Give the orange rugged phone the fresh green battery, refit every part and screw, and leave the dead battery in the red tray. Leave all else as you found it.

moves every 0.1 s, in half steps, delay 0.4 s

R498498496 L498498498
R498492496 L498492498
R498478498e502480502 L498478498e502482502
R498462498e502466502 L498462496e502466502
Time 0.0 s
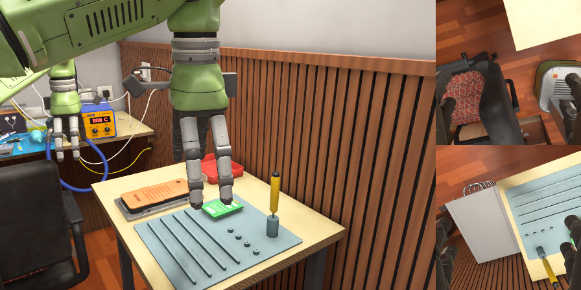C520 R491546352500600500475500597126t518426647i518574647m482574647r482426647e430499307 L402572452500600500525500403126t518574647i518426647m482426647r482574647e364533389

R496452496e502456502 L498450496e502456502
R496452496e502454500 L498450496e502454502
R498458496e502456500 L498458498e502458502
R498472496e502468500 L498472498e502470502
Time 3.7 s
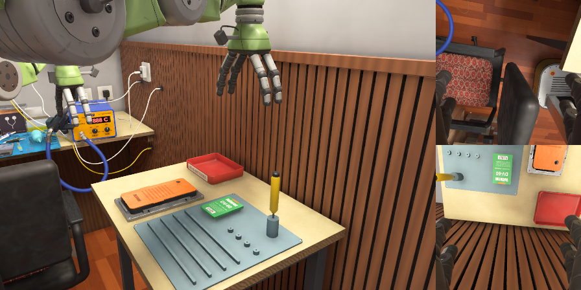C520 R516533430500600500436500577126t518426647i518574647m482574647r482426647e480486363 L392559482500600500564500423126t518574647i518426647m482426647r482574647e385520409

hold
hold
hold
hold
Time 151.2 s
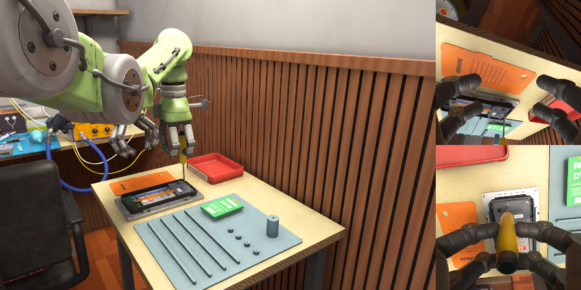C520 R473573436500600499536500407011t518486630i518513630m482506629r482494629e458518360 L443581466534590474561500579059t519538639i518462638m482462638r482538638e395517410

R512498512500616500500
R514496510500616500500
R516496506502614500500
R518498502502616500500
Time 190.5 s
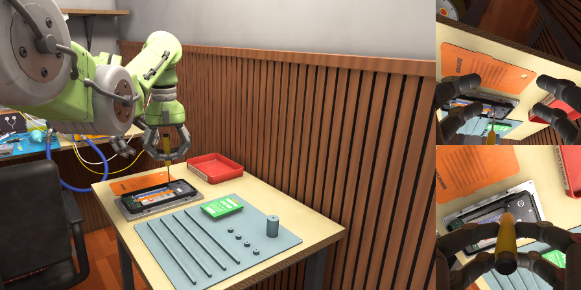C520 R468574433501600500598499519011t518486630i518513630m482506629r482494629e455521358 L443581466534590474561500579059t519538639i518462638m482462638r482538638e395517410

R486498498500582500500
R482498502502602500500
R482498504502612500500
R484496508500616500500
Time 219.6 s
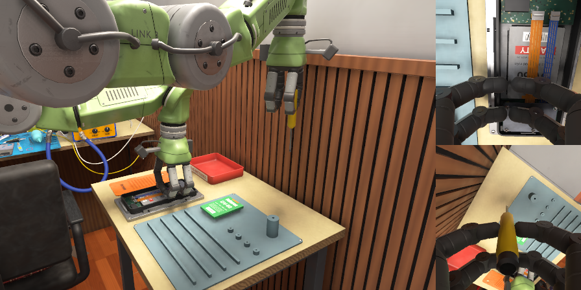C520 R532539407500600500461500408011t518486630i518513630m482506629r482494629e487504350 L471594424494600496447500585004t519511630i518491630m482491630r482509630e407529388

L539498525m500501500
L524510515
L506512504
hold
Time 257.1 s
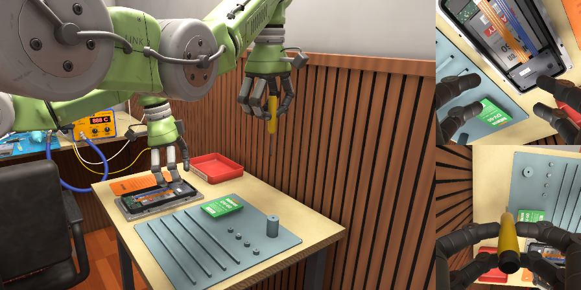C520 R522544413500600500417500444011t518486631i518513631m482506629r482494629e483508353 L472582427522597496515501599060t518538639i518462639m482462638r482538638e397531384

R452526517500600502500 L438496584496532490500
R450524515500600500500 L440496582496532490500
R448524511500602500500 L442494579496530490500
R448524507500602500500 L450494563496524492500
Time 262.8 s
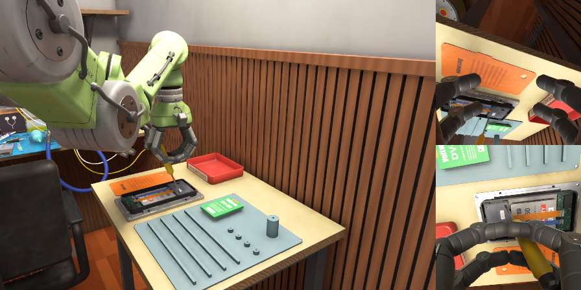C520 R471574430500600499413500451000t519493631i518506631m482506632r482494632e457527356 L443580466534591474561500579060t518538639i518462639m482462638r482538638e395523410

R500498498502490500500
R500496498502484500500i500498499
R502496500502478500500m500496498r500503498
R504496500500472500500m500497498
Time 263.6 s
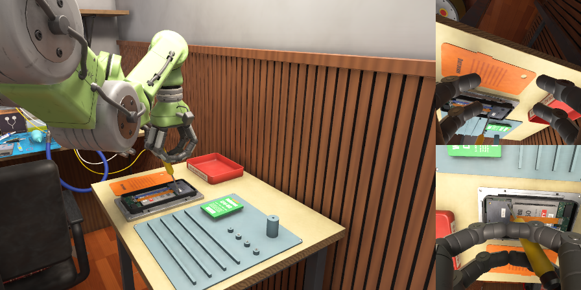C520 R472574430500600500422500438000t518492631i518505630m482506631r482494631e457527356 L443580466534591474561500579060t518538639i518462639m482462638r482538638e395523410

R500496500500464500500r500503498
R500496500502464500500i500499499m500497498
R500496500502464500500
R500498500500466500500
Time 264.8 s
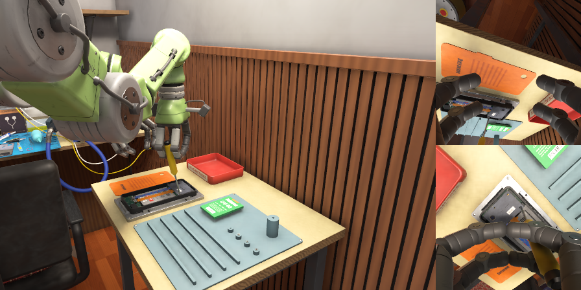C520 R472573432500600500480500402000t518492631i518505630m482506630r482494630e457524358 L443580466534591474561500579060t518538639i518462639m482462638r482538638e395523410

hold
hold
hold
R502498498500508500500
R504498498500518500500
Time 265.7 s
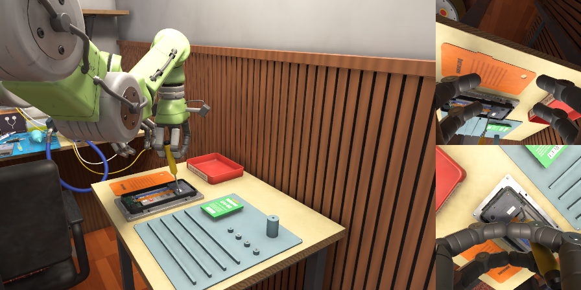C520 R472573433500600500477500403000t518492631i518505630m482507630r482494630e457524358 L443580466534591474561500579060t518538639i518462639m482462638r482538638e395523410

R512498500500540500500
R512498500500540500500
R510498498500538500500
R510498494500538500500
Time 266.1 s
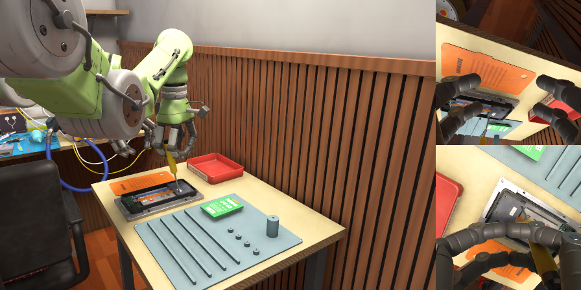C520 R474573434500600500452500412000t518492631i518505630m482507630r482494630e458523359 L443580466534591474561500579060t518538639i518462639m482462638r482538638e395523410

R508498492500540500500
R508498490500540500500r500502499
R508500490500540500500
R506498490500538500500
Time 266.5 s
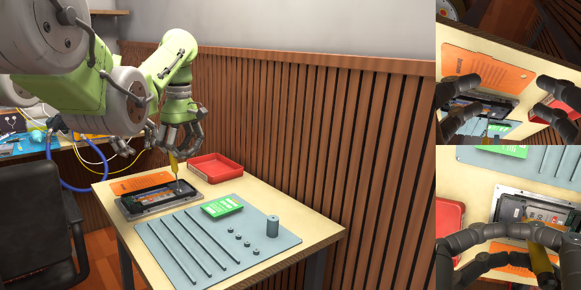C520 R476573434500600500429500430000t518492631i518505630m482507630r482494630e459522359 L443580466534591474561500579060t518538639i518462639m482462638r482538638e395523410

R506498490500538500500
R506498490500540500500
R504498490500540500500m500498499
R502498488500540498500
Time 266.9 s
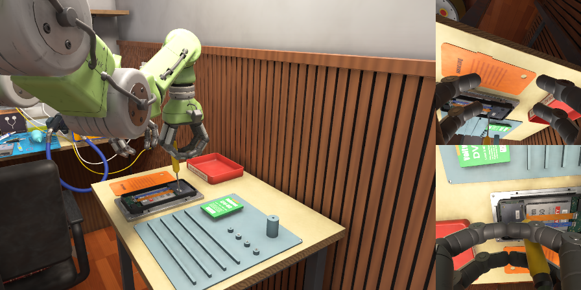C520 R478573433500600500411500454000t518492631i518505630m482507630r482494630e460523359 L443580466534591474561500579060t518538639i518462639m482462638r482538638e395523410

R502498488500538498500
R502498490500538500500
R502498492500532500500
R502498492500524500500
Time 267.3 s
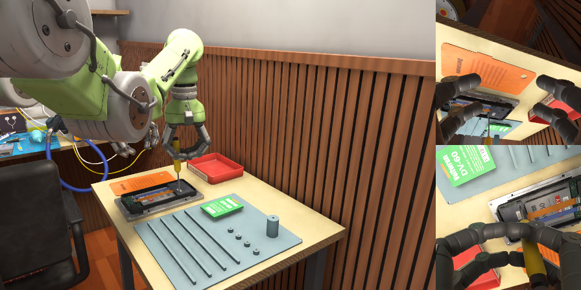C520 R479573431500600500402500481000t518492631i518505630m482507630r482494630e461524358 L443580466534591474561500579060t518538639i518462639m482462638r482538638e395523410

R500498494500512500500
R500498496
hold
R500498498502500500500
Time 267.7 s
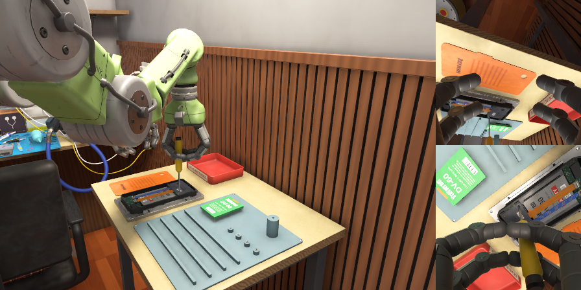C520 R480573430500600500400500507000t518492631i518505630m482507630r482494630e461525356 L443580466534591474561500579060t518538639i518462639m482462638r482538638e395523410

hold
R500498496
hold
Rr500501499
R500498496500502500500m500499499
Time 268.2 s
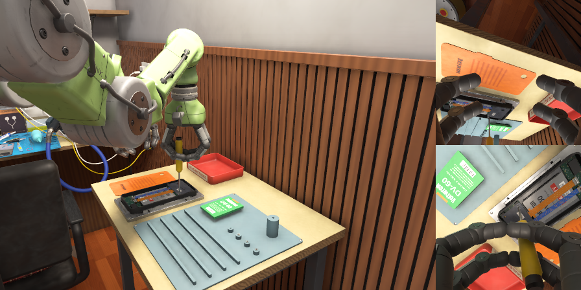C520 R480573430500600500401500510000t518492631i518505630m482507630r482494630e461525356 L443580466534591474561500579060t518538639i518462639m482462638r482538638e395523410

R504498494500510500500t500500499i500500499m500501499r500499499
R506498492500520500500t500496499i500505500m500506500r500494500
R508498488500532500500t500494500i500508501m500509501r500491501
R508498486500540500500m500507501r500493501
R506500484500544500500t500498501i500504501r500497501
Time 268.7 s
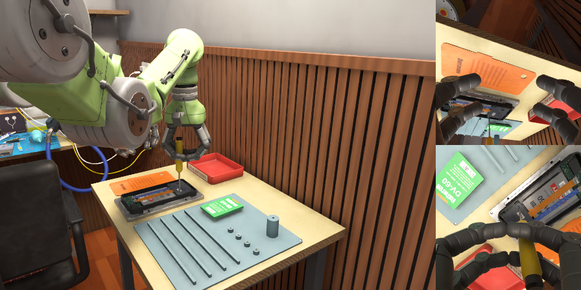C520 R480573430500600500401500512000t518492631i518505630m482507630r482493630e461526356 L443580466534591474561500579060t518538639i518462639m482462638r482538638e395523410

R502498484500544500500m500501500
R500498486500544500500m500499500r500501500
R500498486500544500500
R498498486500544500500m500498500r500501500
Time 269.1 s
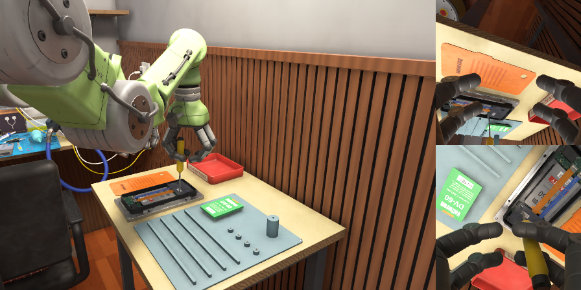C520 R482573428500600500407500536010t518487630i518512630m482514631r482486631e461526355 L443580466534591474561500579060t518538639i518462639m482462638r482538638e395523410

R496498486500544500500t500501500i500499500r500501500
R494498488500544500500
R494498488500544500500r500501500
R494498488500544500500m500499500r500501500
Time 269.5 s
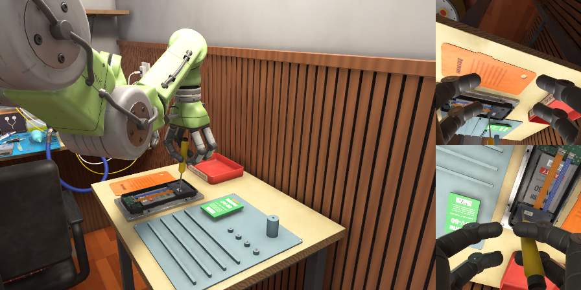C520 R482573425500600500423500564010t518487631i518513631m482514630r482486631e461528353 L443580466534591474561500579060t518538639i518462639m482462638r482538638e395523410

R494498490500544500500
R494498492500542500500
R494500490500542500500
R492500490500544500500
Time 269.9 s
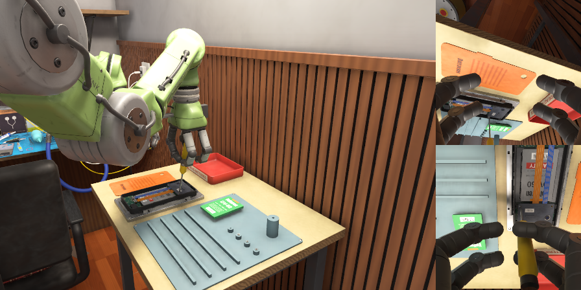C520 R481573423500600500448500586008t518488631i518512630m482513630r482487631e461530351 L443580466534591474561500579060t518538639i518462639m482462638r482538638e395523410

R492498492500544500500
R492498494500544500500
R494498494500542500500
R494498494500536500500
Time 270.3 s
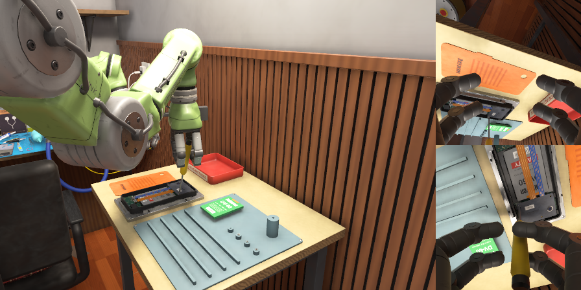C520 R480573421500600500482500598008t518488631i518512630m482512630r482488631e460531350 L443580466534591474561500579060t518538639i518462639m482462638r482538638e395523410

R496498496502528500500
R498498496
R498498496500504500500
hold
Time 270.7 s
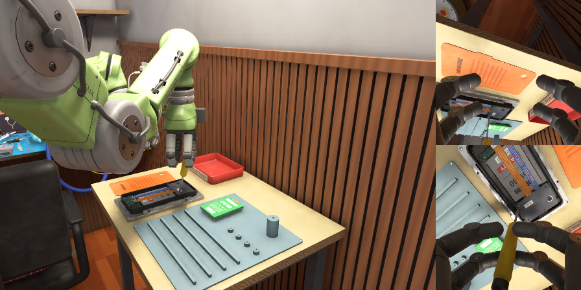C520 R479573421500600500510500600008t518488631i518512630m482512630r482488631e459532349 L443580466534591474561500579060t518538639i518462639m482462638r482538638e395523410

R500498498
hold
hold
hold
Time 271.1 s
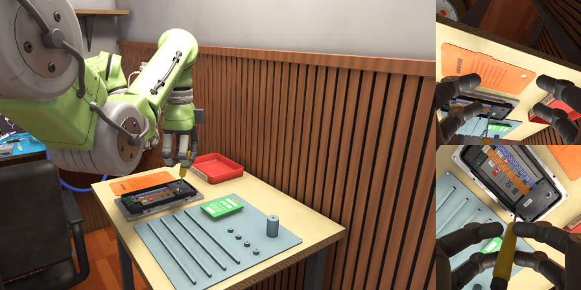C520 R478573421500600500519500598008t518488631i518512630m482512630r482488631e459532349 L443580466534591474561500579060t518538639i518462639m482462638r482538638e395523410

hold
hold
R500498498502498504500
R498496500502498508500
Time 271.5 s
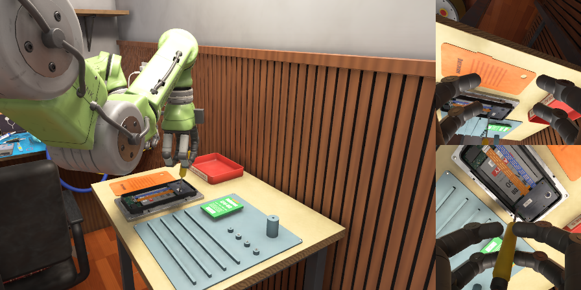C520 R478573421500600500519500598008t518488631i518512630m482512630r482488631e459532349 L443580466534591474561500579060t518538639i518462639m482462638r482538638e395523410

R498496502502496512500
R498496502504496514500
R498496502504496514500
R498496502504496516500
R498496504502494518500
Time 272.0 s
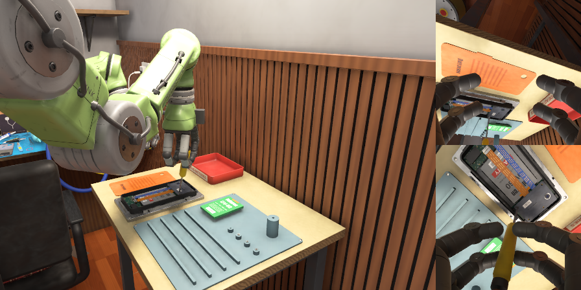C520 R478573421497600500518500598008t518488631i518512630m482512630r482488631e460532349 L443580466534591474561500579060t518538639i518462639m482462638r482538638e395523410

R498498504502496516500
R498502504504496516500
R496504504504496518500
R496504502504498518500
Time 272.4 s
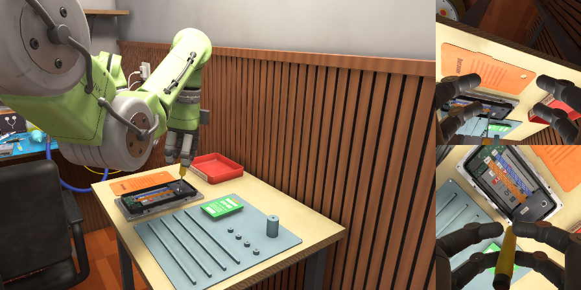C520 R477572422487599502515500599008t518488631i518512630m482512630r482488631e462531350 L443580466534591474561500579060t518538639i518462639m482462638r482538638e395523410

R498504502504498516500
R498504504502498516500
R496506504502500516500
R496506502502500516500
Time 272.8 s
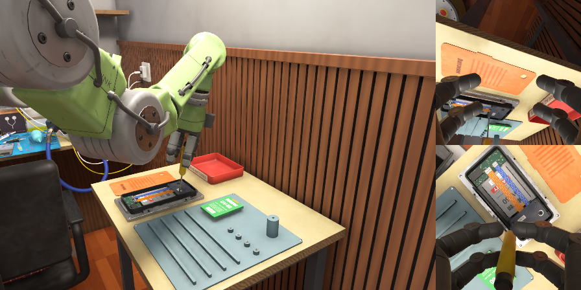C520 R476573424474597503512500599008t518488631i518512630m482512630r482488631e466529351 L443580466534591474561500579060t518538639i518462639m482462638r482538638e395523410

R498506500502500514500
R498506500502500508500
R498508498
R498508496
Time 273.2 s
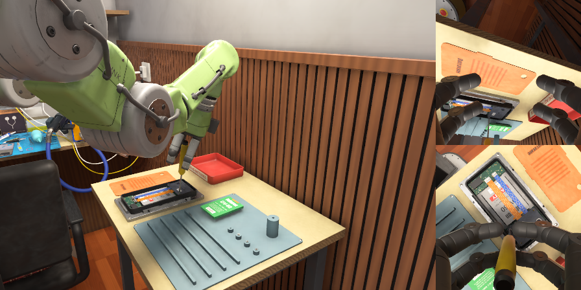C520 R475574425461592504511500599008t518488631i518512630m482512630r482488631e469526353 L443580466534591474561500579060t518538639i518462639m482462638r482538638e395523410

R498508496
R498506496
R498506498
R498506498
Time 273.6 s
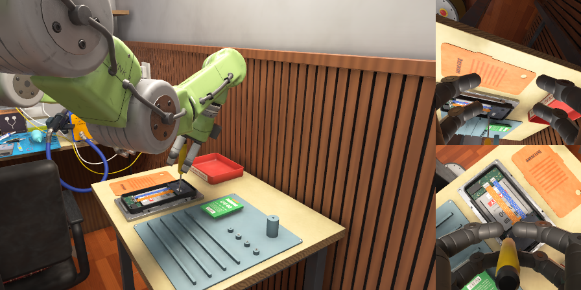C520 R475576426456590504510500599008t518488631i518512630m482512630r482488631e470526353 L443580466534591474561500579060t518538639i518462639m482462638r482538638e395523410

R500504496
R500502496
hold
hold
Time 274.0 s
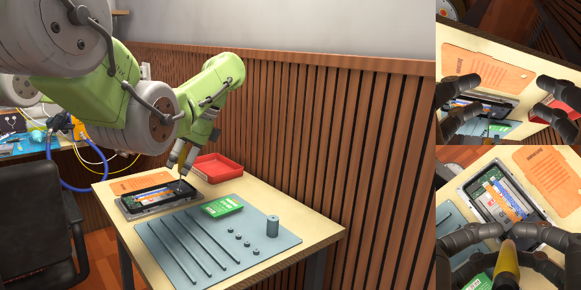C520 R474578426457590504511500599008t518488631i518512630m482512630r482488631e470526353 L443580466534591474561500579060t518538639i518462639m482462638r482538638e395523410

hold
hold
R498502496
R498506496
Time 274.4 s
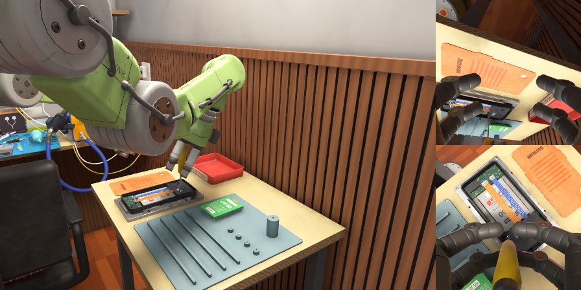C520 R475579426457590504511500599008t518488631i518512630m482512630r482488631e470526352 L443580466534591474561500579060t518538639i518462639m482462638r482538638e395523410

hold
hold
hold
hold
hold
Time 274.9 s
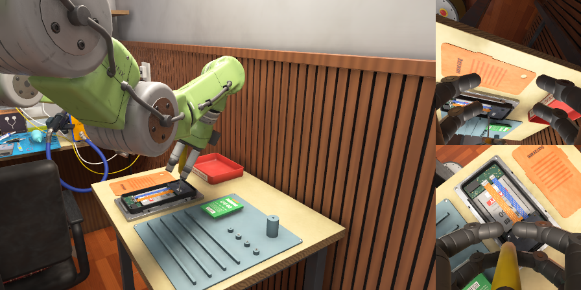C520 R474580426457590504511500599008t518488631i518512630m482512630r482488631e470526352 L443580466534591474561500579060t518538639i518462639m482462638r482538638e395523410

R500500498
R498502498
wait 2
R500498496
hold
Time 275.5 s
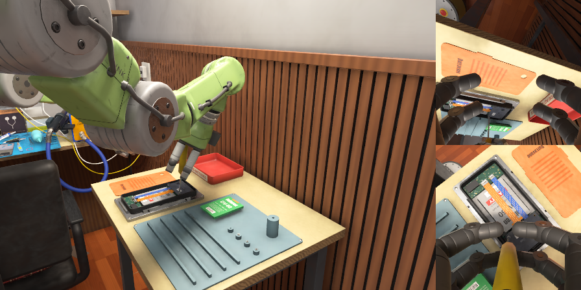C520 R474580426457590504511500599008t518488631i518512630m482512630r482488631e470526352 L443580466534591474561500579060t518538639i518462639m482462638r482538638e395523410

hold
hold
R500500498
hold
